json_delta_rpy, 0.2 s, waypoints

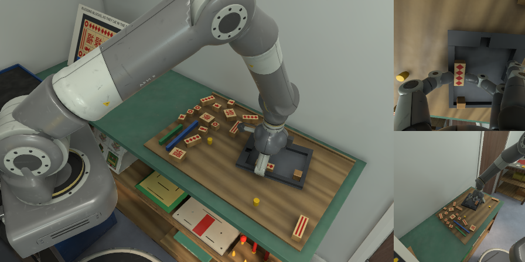R 636 -22 42, 4 3 -100, 82 57 5, 21, tips 0 -23 158, 30 110 169, 0 21 160, -30 109 169. Camera 124 -485 805, 36 64 -68, 87 -49 0

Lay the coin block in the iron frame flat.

{"arm": {"position": {"x": 0.1, "y": 0.0, "z": 0.9}, "rotation": {"roll": 0.2, "pitch": -0.3, "yaw": -0.4}, "thumb": {"thumb_x": 0.0, "thumb_y": -0.5, "thumb_z": -0.1}, "index": {"index_x": 0.0, "index_y": 12.0, "index_z": -9.0}, "middle": {"middle_x": 0.0, "middle_y": 0.7, "middle_z": 0.0}, "ring": {"ring_x": 0.0, "ring_y": 12.0, "ring_z": -9.0}}}
